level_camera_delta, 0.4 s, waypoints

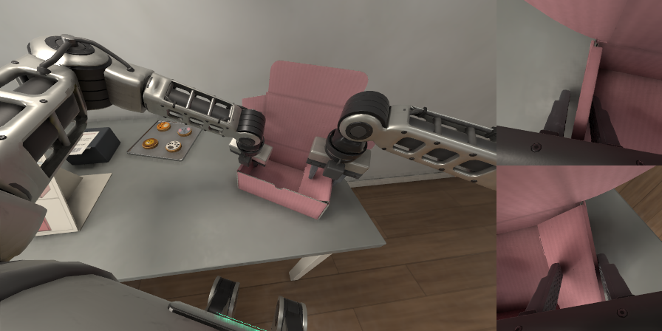R 199 346 274, 8 98 19, 91 0 -42, 47. L 10 395 382, 3 91 41, 89 16 -42, 25. Base. Head 15 48. Camera 420, 0 74 68, 100 0 0

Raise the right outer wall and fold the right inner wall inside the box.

R516529507512500493480 L500507501501499500500 B499500500
